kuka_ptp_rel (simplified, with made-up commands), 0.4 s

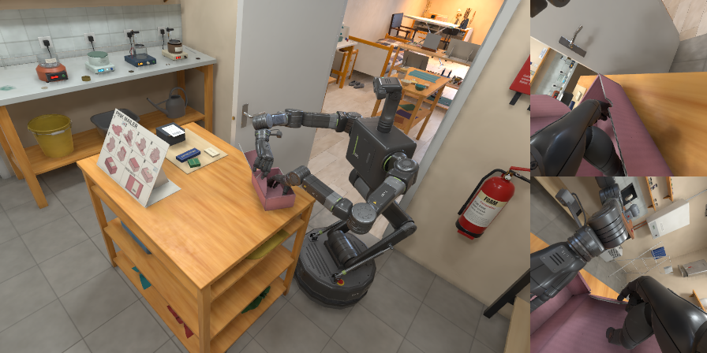R joints 96 15 -71 58 108 -66 -70, 628 29 1027, 38 19 -91, -21 97 12, 32, tips 12 14 124, 15 80 125, 6 44 74, -10 40 66, -22 39 60. L joints 79 30 -77 96 82 -55 -33, 511 0 865, 27 -3 -96, -1 100 -3, 96, tips 15 12 122, 21 -101 125, 4 -106 125, -12 -107 122, -28 -103 103. Torso joints 232. Base. Camera 1000 1013 1807, -30 -74 -60, -95 30 11

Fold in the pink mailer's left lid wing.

R: PTP_REL {A1 -0.73, A2 -0.94, A3 1.67, A4 -2.17, A5 1.48, A6 -1.72, A7 -3.50}
R: GRIP(32.1)
R: SET_thumb({thumb_x 2.7, thumb_y 0.9, thumb_z 0.0})
R: SET_index({index_x 0.9, index_y -2.5, index_z -0.1})
L: PTP_REL {A1 -0.01, A2 -0.01, A3 0.01, A4 -0.06, A5 0.04, A6 0.00, A7 -0.06}
L: GRIP(84.7)
L: SET_index({index_x 0.5, index_y -1.3, index_z 0.0})
